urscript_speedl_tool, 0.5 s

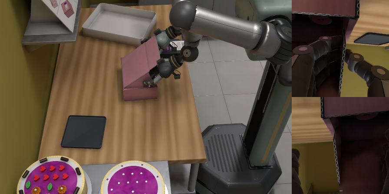R -22 1056 1305, -78 62 -6, 7 0 -100, 126, tips 0 -76 145, 23 74 147, 0 74 147, -23 74 147. L -17 1060 1106, -79 61 -6, 8 0 -100, 0, tips 0 11 144, 23 -4 145, 0 -5 145, -23 -6 146. Base. Camera 1992, -1 73 69, 100 2 0

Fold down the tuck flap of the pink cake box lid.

speedl(in_tool([0.036, -0.005, -0.095, 0.00, 0.51, 0.00]), a=5) # right
rq_move(0) # right
set_thumb([0.000, 0.000, 0.000]) # right
set_index([0.000, 0.000, 0.000]) # right
set_middle([0.000, 0.000, 0.000]) # right
set_ring([0.000, 0.000, 0.000]) # right
speedl(in_tool([0.000, 0.001, 0.000, 0.00, 0.00, 0.00]), a=5) # left
rq_move(255) # left
set_thumb([0.000, 0.000, 0.000]) # left
set_index([0.000, 0.000, 0.000]) # left
set_middle([0.000, 0.000, 0.000]) # left
set_ring([0.000, 0.000, 0.000]) # left
set_base([0.000, 0.000, 0.000])
